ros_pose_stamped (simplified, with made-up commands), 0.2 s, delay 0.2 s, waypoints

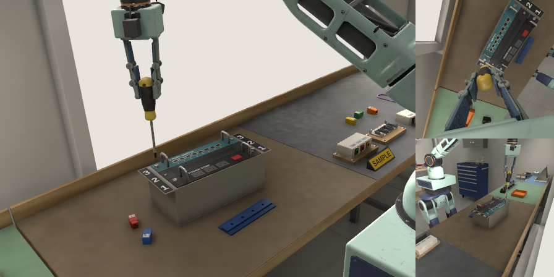R 665 107 314, -1 0 -100, -79 -62 0, 31. Base. Camera -154 602 639, 70 -57 -44, -65 -76 -6
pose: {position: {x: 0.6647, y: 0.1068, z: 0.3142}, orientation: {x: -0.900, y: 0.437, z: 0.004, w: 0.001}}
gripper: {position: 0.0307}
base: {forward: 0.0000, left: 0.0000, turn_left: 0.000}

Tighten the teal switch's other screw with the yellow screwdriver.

pose: {position: {x: 0.6647, y: 0.1068, z: 0.3052}, orientation: {x: -0.926, y: 0.377, z: 0.002, w: 0.006}}
gripper: {position: 0.0000}
